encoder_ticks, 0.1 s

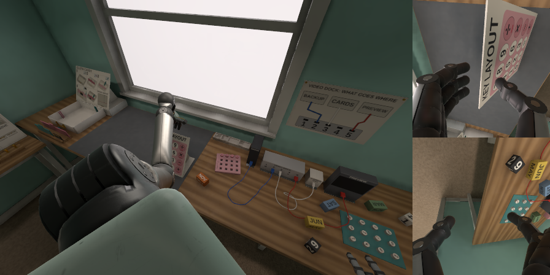R joints -7 -3 5 124 -39 -98 -7, 465 -223 996, 35 -8 -93, 74 64 22, 85, tips 0 -52 145, 23 102 129, 0 50 147, -23 102 129. L joints 18 25 51 80 -5 -97 -25, 416 735 1020, 12 21 -97, -89 -41 -19, 40, tips 0 32 145, 23 -26 147, 0 -26 147, -23 -26 147. Torso joints 920. Base. Head 50 44. Camera 106 65 1650, 46 55 -70, 77 -64 0
1972,2016,2105,3456,1603,936,1973,85,0,-52,145,23,102,129,0,50,147,-23,102,129,2252,2333,2629,2961,1997,947,1761,40,0,32,145,23,-26,147,0,-26,147,-23,-26,147,920,0,0,2048,2617,2549

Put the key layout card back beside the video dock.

1972,2016,2104,3455,1603,936,1973,85,0,-52,145,23,102,130,0,49,147,-23,102,130,2247,2348,2603,2913,2003,952,1777,35,0,28,145,23,-25,147,0,-25,147,-23,-25,147,920,0,0,2048,2617,2549
